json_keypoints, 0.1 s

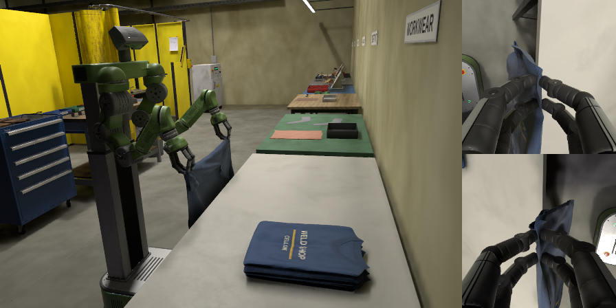R 441 -285 984, 38 1 -93, -93 -1 -38, 0, tips 18 -7 147, 18 8 148, -18 9 147, -18 -7 148. L 442 297 985, 38 1 -93, 93 1 38, 0, tips 17 6 148, 18 -10 149, -18 -7 148, -18 10 148. Base. Camera 1021 -1572 1448, -27 92 -28, 96 27 -5
{"right": {"points": [396.2, -285.3, 1094.9, 450.5, -284.4, 987.5, 432.0, -284.7, 980.0], "thumb": [17.9, -7.0, 146.7], "index": [18.4, 8.1, 147.7], "middle": [-18.4, 8.8, 147.3], "ring": [-18.4, -7.3, 147.6]}, "left": {"points": [396.4, 296.0, 1095.7, 451.3, 297.2, 988.5, 432.7, 297.0, 980.9], "thumb": [16.6, 6.3, 147.9], "index": [18.4, -9.8, 148.6], "middle": [-18.4, -6.7, 147.8], "ring": [-18.4, 9.6, 148.1]}, "base": [0.0, 0.0, 0.000]}

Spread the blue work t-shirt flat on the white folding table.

{"right": {"points": [396.1, -285.4, 1074.3, 450.5, -284.5, 966.9, 432.0, -284.7, 959.4], "thumb": [18.5, 18.8, 131.8], "index": [18.4, -30.4, 121.9], "middle": [-18.4, -27.6, 122.9], "ring": [-18.4, 30.2, 122.0]}, "left": {"points": [396.4, 296.0, 1075.1, 451.2, 297.2, 967.9, 432.7, 296.9, 960.3], "thumb": [18.5, -22.0, 130.0], "index": [18.4, 31.3, 121.5], "middle": [-18.4, 31.5, 121.4], "ring": [-18.4, -29.1, 122.3]}, "base": [-0.1, 0.0, 0.000]}
